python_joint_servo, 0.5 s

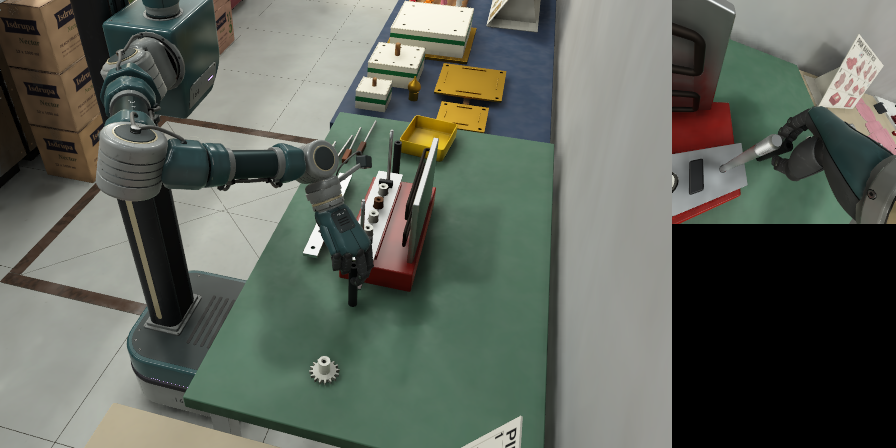R joints 107 62 -122 112 -130 75 -80, 543 -311 88, 2 -3 -100, 76 -65 3, 19, tips 15 28 124, 25 61 126, 6 63 126, -10 42 57, -22 41 52. Torso joints 643. Base. Camera 733 -1131 918, -20 74 -65, 96 27 1
arm.servo_j([1.861, 1.088, -2.126, 1.961, -2.269, 1.305, -1.391])
arm.gripper.move(0.019)
arm.move_thumb(0.015, 0.028, 0.124)
arm.move_index(0.025, 0.061, 0.126)
arm.move_middle(0.006, 0.063, 0.126)
arm.move_ring(-0.010, 0.042, 0.057)
arm.move_little(-0.022, 0.041, 0.052)
torso.move(0.643)
base.move(0.000, 0.000, 0.000)

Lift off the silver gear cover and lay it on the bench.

arm.servo_j([1.932, 1.066, -2.048, 2.000, -2.155, 1.475, -1.281])
arm.gripper.move(0.067)
arm.move_thumb(0.015, 0.005, 0.124)
arm.move_index(0.023, 0.087, 0.126)
arm.move_middle(0.006, 0.087, 0.126)
arm.move_ring(-0.010, 0.041, 0.064)
arm.move_little(-0.022, 0.040, 0.058)
